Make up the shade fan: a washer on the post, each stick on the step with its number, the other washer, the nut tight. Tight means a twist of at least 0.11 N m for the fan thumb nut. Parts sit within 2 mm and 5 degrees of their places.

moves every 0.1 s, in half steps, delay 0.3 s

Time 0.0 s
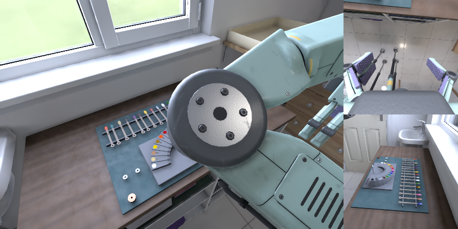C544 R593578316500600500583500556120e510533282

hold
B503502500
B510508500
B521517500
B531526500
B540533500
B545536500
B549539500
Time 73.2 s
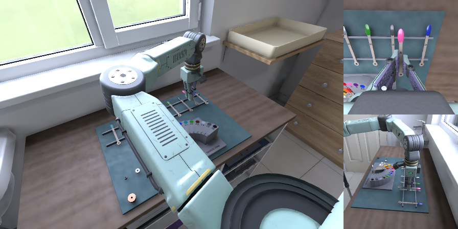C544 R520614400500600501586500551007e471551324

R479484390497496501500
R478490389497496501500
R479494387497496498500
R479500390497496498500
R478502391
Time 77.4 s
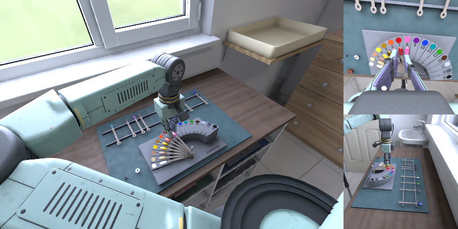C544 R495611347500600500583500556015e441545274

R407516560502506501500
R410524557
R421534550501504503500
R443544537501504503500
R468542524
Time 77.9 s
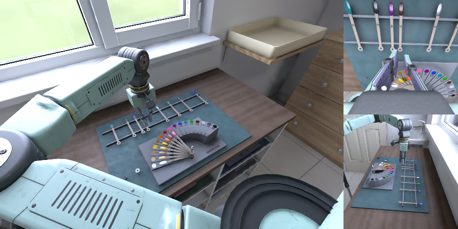C544 R473612361501600500585499553015e441550276

R487532511
R498520503
hold
hold
hold
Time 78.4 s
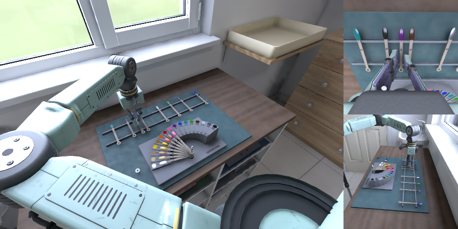C544 R460622369500600500586500551015e441556281

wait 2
R500508500
R500516500
R500520500
R500516500
hold
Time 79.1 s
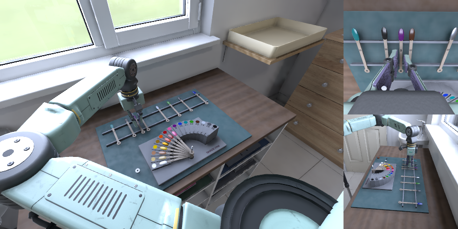C544 R460623369500600500586500551015e441556281

hold
R500500500500500500486
hold
hold
hold
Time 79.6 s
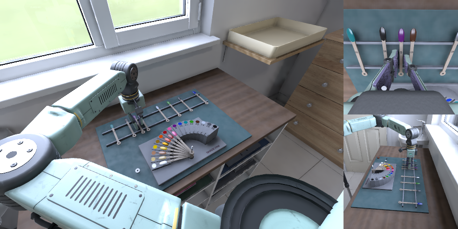C544 R460626369500600500586500551015e441558281

hold
hold
hold
R500488500
R503472499
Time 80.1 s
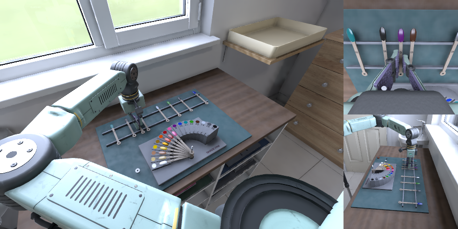C544 R460626369500600500586500551008e441558281

R514444492500502500500
R528426483500504500500
R553424468500504500500
R573438456498504499500
R587458448498504499500
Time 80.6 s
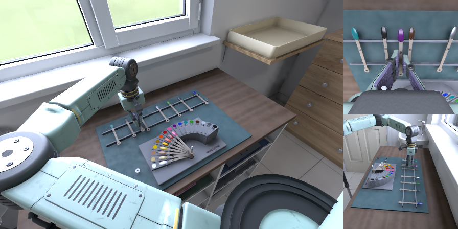C544 R460622369500600500586500551007e441555280

R595470445498504499500
R600482441498504499500
R601490439498504499500
R601498439499504497500
R597502442499504497500
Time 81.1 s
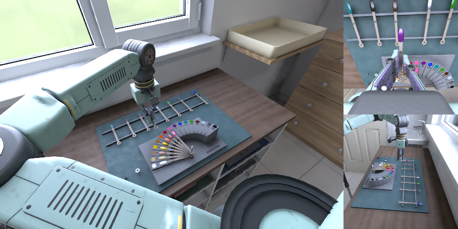C544 R479606357499600501588500547007e441546275

R585504451499504497500
R568508460498504499500e507486516
R541512477
R518514489
R506514497
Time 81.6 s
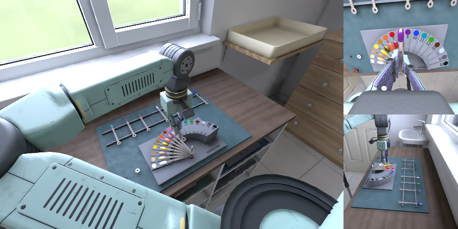C544 R502605344499600501590500544007e443542276

R503510499
hold
hold
hold
hold
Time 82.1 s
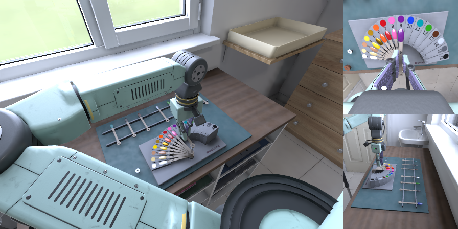C544 R509608339500600500590500543007e443541278

hold
R500508500
R500514500
R500518500
R500520500
R500528500
R500534500
R500528500
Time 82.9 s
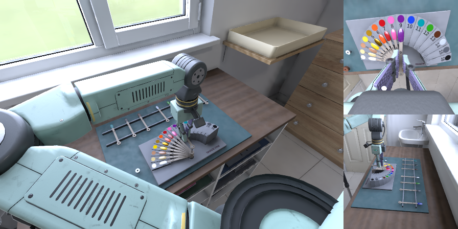C544 R509610339500600500590500543007e443542278

R500518500
R500508500
hold
hold
R500500500500500500510
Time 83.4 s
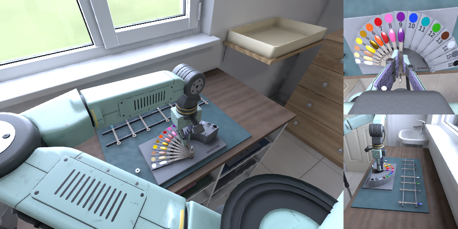C544 R509617339500600500590500543007e443545279

R500500500500500500507
hold
hold
R500498500
R500488500
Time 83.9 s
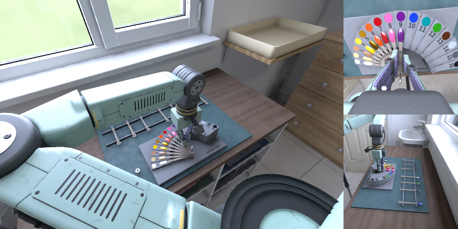C544 R510617339500600500590500543014e443545279

R502476505
R507464525
R515458547500498500500
R524464575500496500500
R532478594
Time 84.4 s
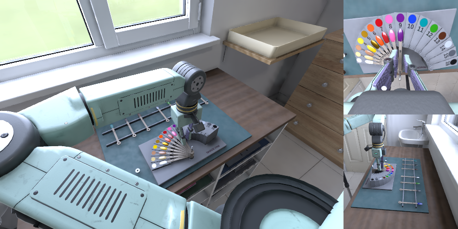C544 R510614340500600500590500543015e443544279

R535490605500498500500
R535498605500496500500
R536500607
R535504605503498499500
R536506607503496499500
